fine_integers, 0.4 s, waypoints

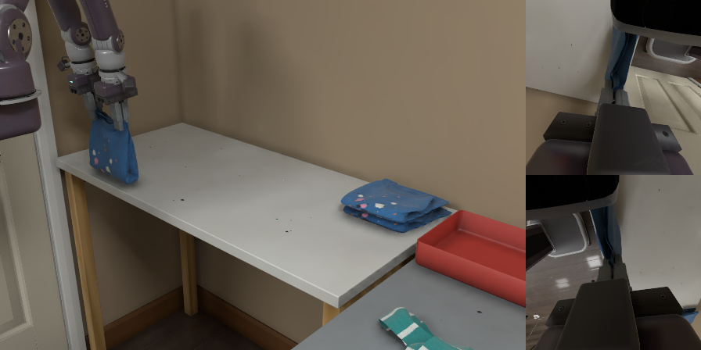R 434 23 171, 10 6 -99, 100 0 10, 8. L 436 148 172, 12 -1 -99, -99 0 -12, 8. Base. Camera -356 -1234 624, 67 64 -38, 69 -73 0
43400,2303,17064,21923,22031,1710,804,43590,14830,17249,-21663,21686,-1414,799,0,0,0

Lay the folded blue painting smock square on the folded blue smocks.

43808,2390,19813,22110,22215,541,569,43960,14825,19991,-21989,22056,-429,0,-13,-1,0
